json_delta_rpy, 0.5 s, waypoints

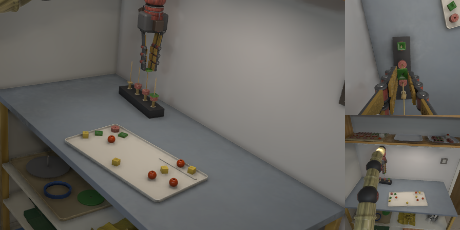R 808 291 163, -1 0 -100, -99 -12 1, 22. Base. Camera 134 -1196 691, 43 81 -40, 90 -42 12

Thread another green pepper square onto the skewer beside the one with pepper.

{"arm": {"position": {"x": -0.8, "y": 0.9, "z": -45.6}, "rotation": {"roll": 0.1, "pitch": -0.1, "yaw": 0.0}, "grip": 0.12}, "base": {"forward": -0.1, "left": 0.1, "turn_left": 0.0}}
